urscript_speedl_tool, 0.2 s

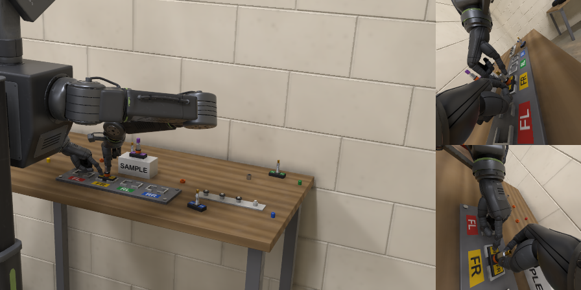R -318 650 1685, 1 100 0, -35 0 94, 4, tips 13 28 105, 13 51 106, 5 38 59, -8 34 52, -18 34 47. L -392 690 1700, 22 97 1, -97 22 -6, 0, tips 27 -65 79, 24 -92 102, 5 -34 54, -9 -32 49, -19 -31 46. Base. Camera 1567, 2 31 95, 100 -5 0

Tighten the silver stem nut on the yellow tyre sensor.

speedl(in_tool([0.000, 0.000, 0.000, 0.00, 0.00, 0.00]), a=5) # right
rq_move(226) # right
set_thumb([-0.009, -0.007, -0.002]) # right
set_index([0.005, 0.011, -0.002]) # right
set_middle([0.000, 0.000, 0.000]) # right
set_ring([0.000, 0.000, 0.000]) # right
set_little([0.000, 0.000, 0.000]) # right
speedl(in_tool([0.000, 0.000, 0.000, 0.00, 0.00, 0.00]), a=5) # left
rq_move(255) # left
set_thumb([0.000, 0.000, 0.000]) # left
set_index([0.000, 0.000, 0.000]) # left
set_middle([0.000, 0.000, 0.000]) # left
set_ring([0.000, 0.000, 0.000]) # left
set_little([0.000, 0.000, 0.000]) # left
set_base([0.000, 0.000, 0.00])
